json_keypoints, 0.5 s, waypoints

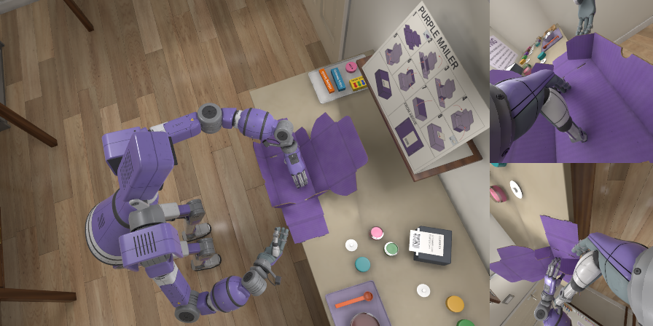R 504 -222 104, 56 81 21, 25 7 -96, 96, tips 15 -12 123, 21 105 124, 5 106 125, -12 106 122. L 630 8 15, 1 -3 -100, -7 100 -3, 96, tips 15 10 122, 21 -106 124, 4 -106 125, -13 -107 122. Base. Camera 520 -507 1599, -4 37 -93, 95 -28 -15
{"right": {"points": [437.3, -319.1, 79.0, 489.4, -226.6, 159.7, 518.7, -218.3, 47.8], "thumb": [15.1, -12.2, 123.0], "index": [20.8, 105.3, 123.8], "middle": [4.5, 106.2, 125.1], "ring": [-12.4, 106.4, 122.0]}, "left": {"points": [628.9, 11.3, 135.4, 626.0, 65.9, 13.8, 633.8, -49.8, 17.0], "thumb": [15.2, 9.8, 122.4], "index": [21.4, -106.2, 124.0], "middle": [4.3, -106.3, 125.4], "ring": [-12.5, -106.9, 121.5]}, "base": [0.0, 0.0, 0.000]}

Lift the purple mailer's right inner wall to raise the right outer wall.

{"right": {"points": [429.5, -348.0, 11.0, 502.0, -275.8, 96.5, 521.8, -255.7, -16.0], "thumb": [14.9, -12.0, 123.1], "middle": [3.9, 106.6, 125.6], "ring": [-12.3, 106.7, 122.1]}, "left": {"points": [628.5, 11.5, 125.8, 624.9, 63.3, 5.2, 631.8, -42.7, 6.4], "thumb": [15.4, 7.9, 122.7], "index": [21.5, -106.4, 124.3], "middle": [4.1, -101.4, 126.4]}}
